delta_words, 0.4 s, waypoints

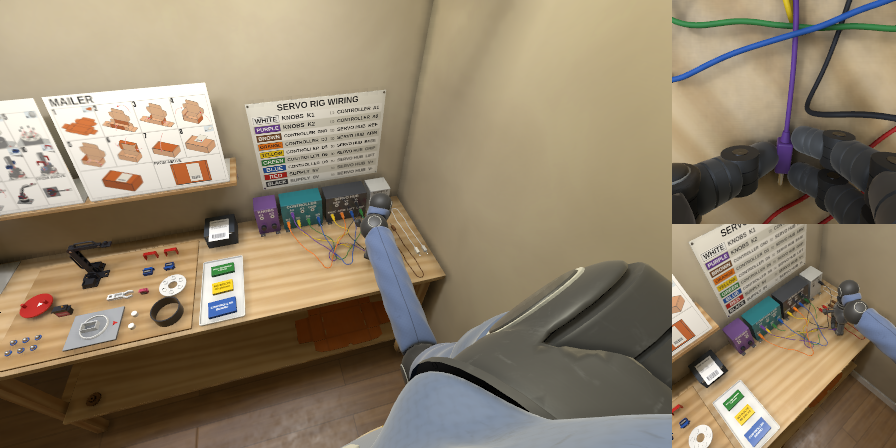R 147 923 750, 0 100 0, 50 0 87, 8, tips 0 -16 175, 15 15 177, -15 14 177. Base. Head -34 45. Camera 944, 0 71 71, 100 0 0

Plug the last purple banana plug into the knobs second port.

R left 6 up 53 near 6 tipaway 1 ccw 13 close 8t500507497i500495498m500494498 E501500
